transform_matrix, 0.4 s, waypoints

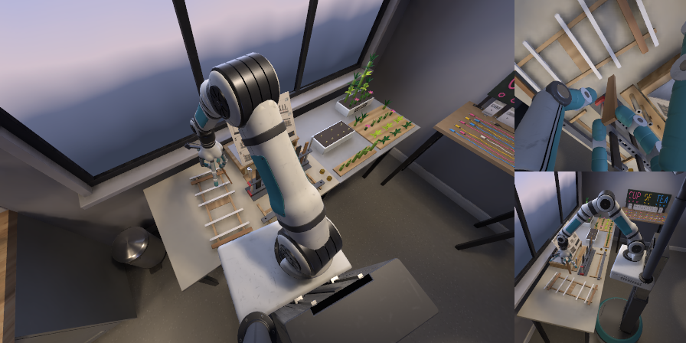R 571 127 276, 0 0 -100, 8 -100 0, 32, tips 0 -20 147, 113 -37 129, 17 20 148, -16 20 147, -110 -36 131. Base. Camera 8 159 1015, 50 -23 -83, -41 -91 0
matrix: 0.997 0.083 0.000 0.571 0.083 -0.997 0.000 0.127 0.000 0.000 -1.000 0.276; gripper: 0.032; thumb: 0.000 -0.020 0.147; index: 0.113 -0.037 0.129; middle: 0.017 0.020 0.148; ring: -0.016 0.020 0.147; little: -0.110 -0.036 0.131
base: 0.000 0.000 0.000

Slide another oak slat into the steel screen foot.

matrix: 0.952 0.305 0.000 0.569 0.305 -0.952 -0.001 0.111 0.000 0.001 -1.000 0.337; gripper: 0.003; thumb: 0.000 -0.011 0.140; index: 0.105 -0.034 0.136; middle: 0.007 0.010 0.141; ring: -0.007 0.010 0.141; little: -0.103 -0.034 0.137
